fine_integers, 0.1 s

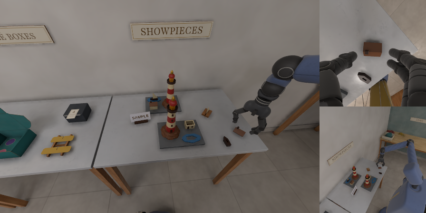R 605 -470 74, -1 0 -100, -67 -74 0, 75, tips 0 -50 177, 15 48 178, -15 48 178. Base. Camera 137 -3 650, 72 4 -69, 5 -100 -1
60516,-47003,7394,-29284,11361,108,7546,0,-4984,17650,1517,4810,17774,-1517,4814,17807,0,0,0

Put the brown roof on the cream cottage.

60486,-46902,6546,-29281,11382,98,7609,0,-4936,17652,1517,4846,17777,-1517,4848,17810,3,-3,2
